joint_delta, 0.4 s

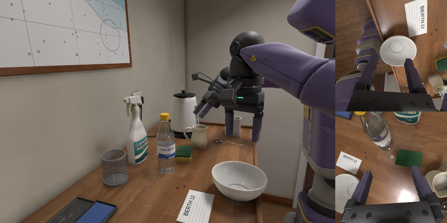R joints 92 32 -81 108 -117 66 -128, 434 9 1069, 54 39 -75, 49 -87 -11, 68. L joints 96 77 -66 119 104 -112 -67, 278 266 1101, 0 0 -100, 92 -38 0, 48. Torso joints 396. Camera 273 696 1259, 37 -89 -25, -92 -38 -4

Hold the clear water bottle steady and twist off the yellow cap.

R398495473472309306455500 L476498529505497496130500
